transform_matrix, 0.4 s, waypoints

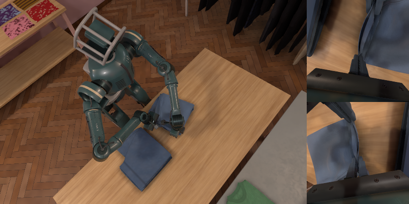R 384 -105 837, 37 30 -88, 2 -95 -31, 7. L 510 -108 838, -4 0 -100, -1 100 0, 3. Base. Camera 755 -526 2135, -33 37 -87, 87 48 -12
right matrix: 0.931 0.021 0.365 0.384 -0.095 -0.950 0.296 -0.105 0.353 -0.310 -0.883 0.837; gripper: 0.007
left matrix: -0.999 -0.007 -0.042 0.510 -0.007 1.000 -0.003 -0.108 0.042 -0.003 -0.999 0.838; gripper: 0.003
base: 0.000 0.000 0.000

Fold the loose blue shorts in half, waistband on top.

right matrix: 0.935 0.026 0.355 0.383 -0.074 -0.961 0.267 -0.116 0.348 -0.276 -0.896 0.837; gripper: 0.024
left matrix: -1.000 -0.003 -0.024 0.509 -0.001 0.998 -0.055 -0.119 0.024 -0.055 -0.998 0.838; gripper: 0.024
